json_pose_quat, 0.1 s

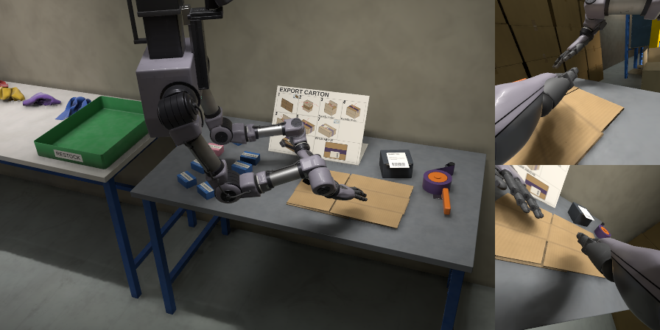R 556 -140 862, 4 7 -100, 77 63 7, 28, tips 55 104 74, 30 141 100, 5 153 102, -20 145 97, -44 121 88. L 454 94 822, -19 -54 -82, -60 73 -34, 29, tips 55 -104 74, 30 -141 100, 5 -154 102, -20 -145 97, -44 -121 88. Base. Camera 291 -1672 2043, -3 84 -54, 100 -1 -7
{"right": {"position": [0.556, -0.140, 0.862], "rotation": [0.001, 0.427, 0.904, 0.039], "gripper": 0.028, "thumb": [0.055, 0.104, 0.074], "index": [0.030, 0.141, 0.100], "middle": [0.005, 0.153, 0.102], "ring": [-0.020, 0.145, 0.097], "little": [-0.044, 0.121, 0.088]}, "left": {"position": [0.454, 0.094, 0.822], "rotation": [0.181, 0.278, -0.912, 0.243], "gripper": 0.029, "thumb": [0.055, -0.104, 0.074], "index": [0.030, -0.141, 0.100], "middle": [0.005, -0.154, 0.102], "ring": [-0.020, -0.145, 0.097], "little": [-0.044, -0.121, 0.088]}, "base": [0.000, 0.000, 0.000]}

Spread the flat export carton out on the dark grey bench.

{"right": {"position": [0.545, -0.133, 0.848], "rotation": [0.006, 0.386, 0.921, 0.057], "index": [0.030, 0.143, 0.097], "little": [-0.044, 0.122, 0.086]}, "left": {"position": [0.503, 0.121, 0.814], "rotation": [0.112, 0.292, -0.928, 0.203], "index": [0.030, -0.143, 0.097], "ring": [-0.020, -0.145, 0.098], "little": [-0.045, -0.122, 0.086]}}
